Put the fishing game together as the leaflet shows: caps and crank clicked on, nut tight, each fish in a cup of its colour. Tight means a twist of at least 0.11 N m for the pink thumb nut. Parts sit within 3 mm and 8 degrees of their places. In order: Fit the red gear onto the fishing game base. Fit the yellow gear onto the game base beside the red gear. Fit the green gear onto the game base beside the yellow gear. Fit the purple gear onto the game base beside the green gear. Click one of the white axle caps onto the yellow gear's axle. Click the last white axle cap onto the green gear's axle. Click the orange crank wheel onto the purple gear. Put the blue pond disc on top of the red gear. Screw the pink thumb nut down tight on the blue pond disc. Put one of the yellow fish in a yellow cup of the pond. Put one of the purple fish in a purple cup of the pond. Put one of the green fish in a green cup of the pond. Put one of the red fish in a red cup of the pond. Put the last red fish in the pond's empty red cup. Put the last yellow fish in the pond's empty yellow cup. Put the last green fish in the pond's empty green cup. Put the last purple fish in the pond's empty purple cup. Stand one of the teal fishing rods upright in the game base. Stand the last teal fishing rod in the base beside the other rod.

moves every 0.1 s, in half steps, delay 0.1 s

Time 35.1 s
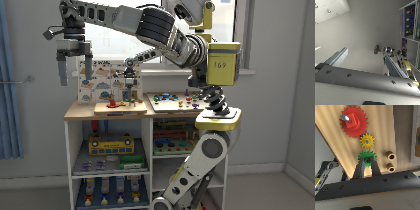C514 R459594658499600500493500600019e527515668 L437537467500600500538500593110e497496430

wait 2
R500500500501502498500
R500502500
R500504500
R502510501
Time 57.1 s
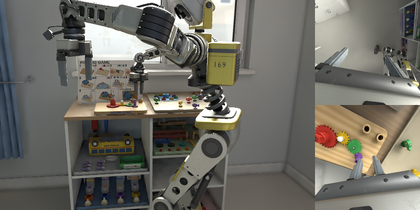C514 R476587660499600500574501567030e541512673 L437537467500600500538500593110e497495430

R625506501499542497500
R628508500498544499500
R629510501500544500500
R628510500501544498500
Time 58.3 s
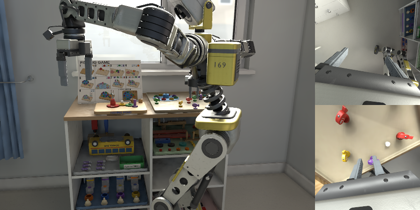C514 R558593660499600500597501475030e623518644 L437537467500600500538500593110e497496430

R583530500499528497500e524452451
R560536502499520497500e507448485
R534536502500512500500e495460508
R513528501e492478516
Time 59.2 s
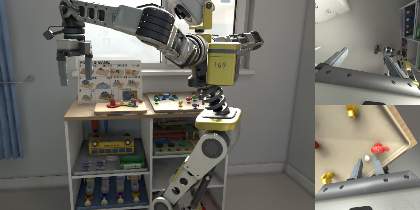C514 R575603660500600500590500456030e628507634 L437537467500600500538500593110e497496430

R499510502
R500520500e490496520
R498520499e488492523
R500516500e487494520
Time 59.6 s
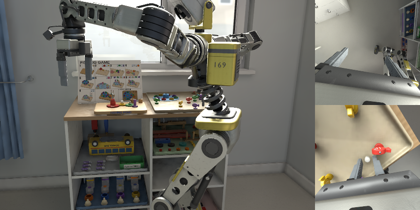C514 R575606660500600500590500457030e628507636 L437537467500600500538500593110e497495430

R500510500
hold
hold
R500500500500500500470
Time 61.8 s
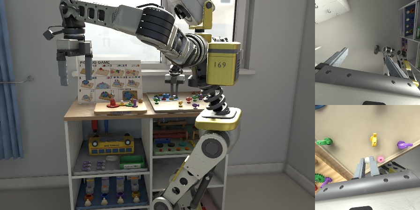C514 R523590660500600500597500477015e594514669 L437537467500600500538500593110e497495430

R370492496502484501500
R371492499499484502500e372506519
R372492497499484502500
R376496498502486501500
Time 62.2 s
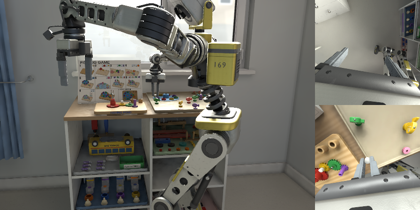C514 R494588659500600499599499489015e566518676 L437537467500600500538500593110e497495430

R382502496502486501500
R392508498501486503500
R403514500501488503500
R426526501500492500500
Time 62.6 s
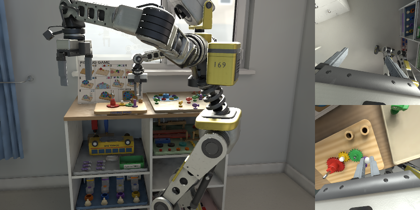C514 R469589658500600500600500499015e541520673 L437537467500600500538500593110e497495430

R451534500500494500500
R476532501
R494524501
R502514501
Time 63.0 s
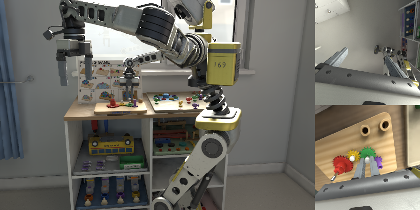C514 R459595658500600500600500502015e529523668 L437537467500600500538500593110e497495430

hold
hold
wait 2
R500502500502500501500
R500504500
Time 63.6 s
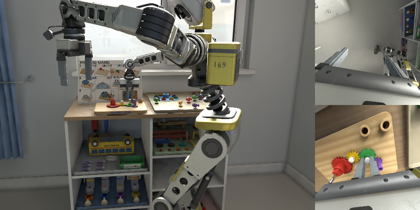C514 R459596658500600500600500502015e529524668 L437537467500600500538500593110e497495430

R500506500
R500510500
R500512500
R500510500
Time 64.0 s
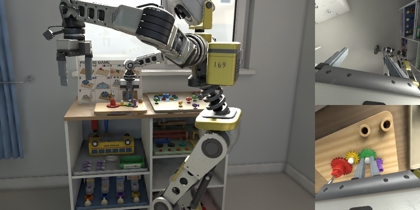C514 R460598658500600500600500502015e529524668 L437537467500600500538500593110e497495430

R500506500
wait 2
R500504500
R500508500
R500512500
R502518501
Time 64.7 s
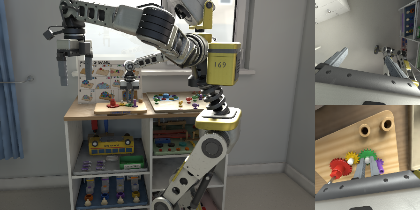C514 R459599658499600501600501502015e529525668 L437537467500600500538500593110e497495430

R502518501
R500520500
hold
hold
R500514500
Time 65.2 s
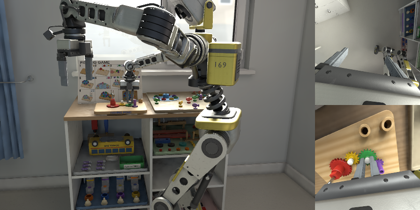C514 R459599658499600501600501502015e528525667 L437537467500600500538500593110e497495430

R502508501
R500502500
R500496500
hold
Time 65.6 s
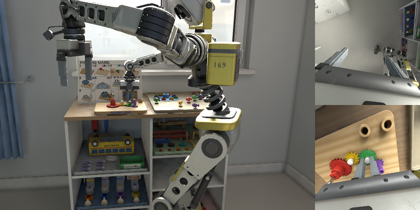C514 R459599658500600500600500502015e529525668 L437537467500600500538500593110e497496430

hold
hold
R500496500500500500515
hold
hold
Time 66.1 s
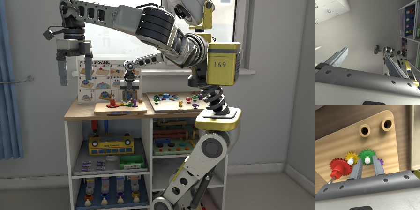C514 R459599658499600500600501502030e529525668 L437537467500600500538500593110e497495430

hold
R502494501
R503480502e502484504
R520468510500506500500
R547462523500516500500
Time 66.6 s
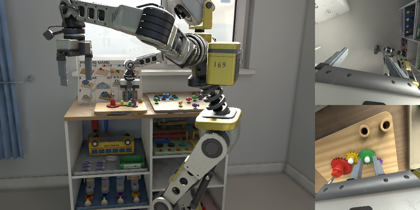C514 R460597658500600500600500502030e529523668 L437537467500600500538500593110e497495430

R576464536500526500500
R596474546500532500500
R609484552498538499526
R616492556498540499500
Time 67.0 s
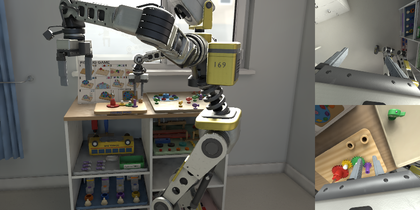C514 R475589666499600501599501485030e545519674 L437537467500600500538500593110e497495430

R619496559498540499500
R622498558500540500500
R622498558500542500500
R622500558499542497500
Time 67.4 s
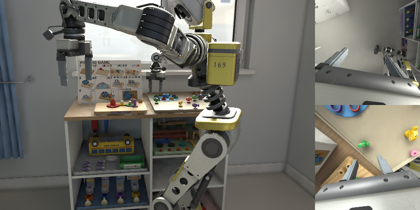C514 R501588678499600500589501455056e572517675 L437537467500600500538500593110e497495430

R621500560499542497500
R622498558500542500500
R622498558500540500500e584492461
R622498558500540500500e573496459
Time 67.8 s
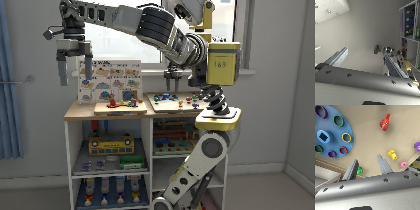C514 R528588691499600500570501429056e594514669 L437537467500600500538500593110e497495430

R621498560498542499500e561496460
R621498560498542499500e548494464
R620502557501540498500e539496468
R615504554501538498500e530498474
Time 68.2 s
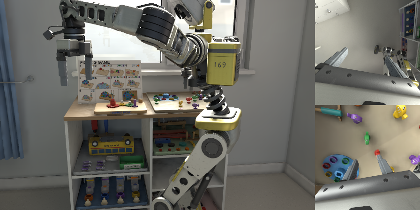C514 R555587704499600499545500411056e608513660 L437537467500600500538500593110e497495430

R609508552501538498500e517498485
R601514550500534500500e510504492
R585522542500528500500
R561532531501522498500
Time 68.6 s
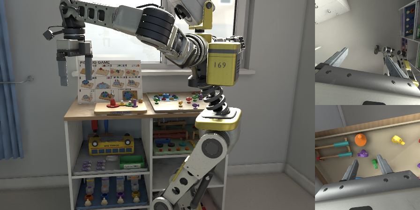C514 R579589716500600500518500402056e613513656 L437537467500600500538500593110e497496430

R536534518501512498500
R515528507
R503518502
hold
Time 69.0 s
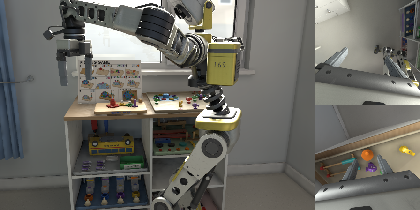C514 R588596720500600500508500400056e611514657 L437537467500600500538500593110e497496430

hold
R500500500500502500500
hold
hold
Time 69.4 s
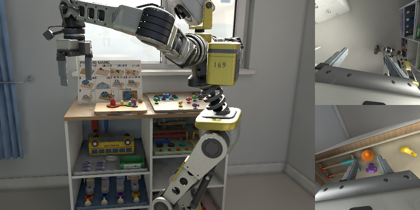C514 R588597721500600500507500400056e611515658 L437537467500600500538500593110e497496430

R498510499
R498522499
R500534500
R500540500
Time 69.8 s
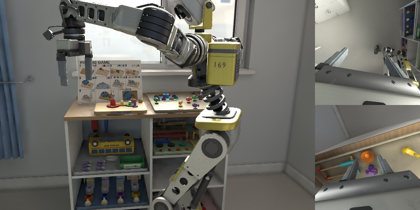C514 R588600720500600500507500400056e610515658 L437537467500600500538500593110e497496430

R500532500
R498520499
hold
R500502500
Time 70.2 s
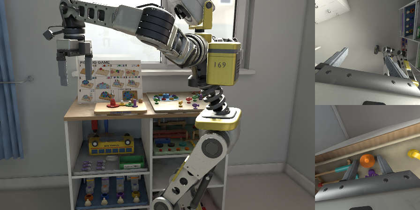C514 R588606720500600500507500400056e607516660 L437537467500600500538500593110e497496430

hold
R502500501500500500460
R500500500500500500460
R500500500500500500460
R500500500501500498490
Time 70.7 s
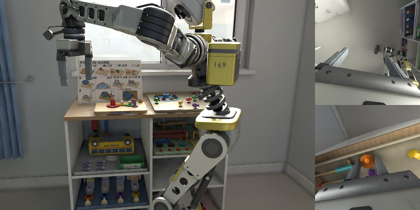C514 R588606720500600500507500400040e607516661 L437537467500600500538500593110e497496430

R500500500500500500490
R500500500500500500490e503504495
Re504508498
hold
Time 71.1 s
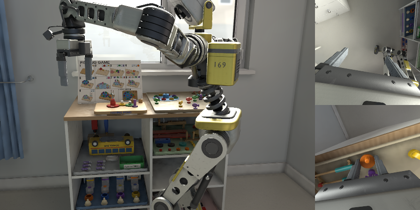C514 R588606720500600500507500400040e608516660 L437537467500600500538500593110e497495430

hold
hold
hold
hold
R500488500
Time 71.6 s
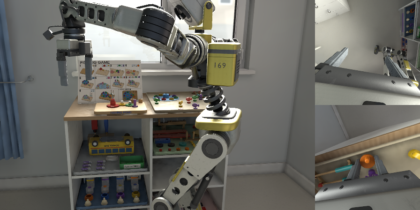C514 R588606720500600500507500400040e608517660 L437537467500600500538500593110e497496430

R498472499500498500500
R488452493500494500500
R473438483500488500500
R448444470500474500500
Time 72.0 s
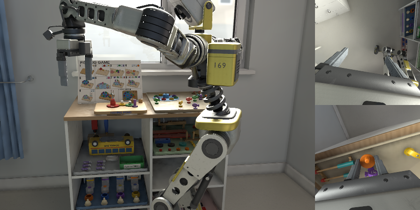C514 R587600720500600500509500400040e610515658 L437537467500600500538500593110e497496430

R423456456499460502500
R409468450497452501500e504500498
R402476445498450499500
R399482443500448500500
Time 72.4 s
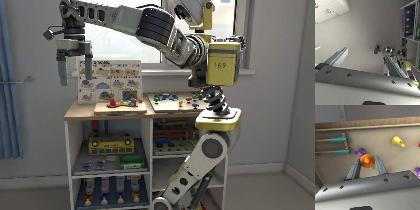C514 R572590711500600500535500406040e613513656 L437537467500600500538500593110e497496430

R398486440500448500500
R394488440499446502500
R392488439499444502500
R390490438499444502500
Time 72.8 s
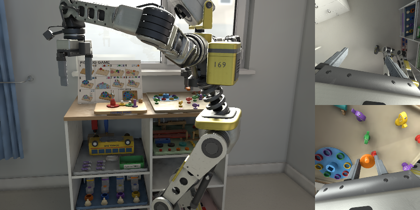C514 R549586698500600501569500428040e608512660 L437537467500600500538500593110e497495430

R389492437498444499500
R389492437500442500500
R387492436500442500500
R387492436500444500500
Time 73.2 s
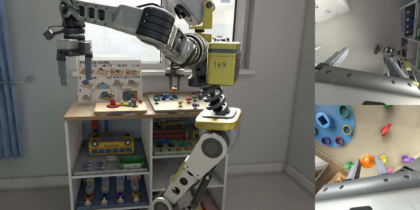C514 R525584684500600500593500464040e594514669 L437537467500600500538500593110e497495430

R389492437500444500500
R389492437499442502500e393508523
R389492437499442502500e387502514
R392496439500444500500
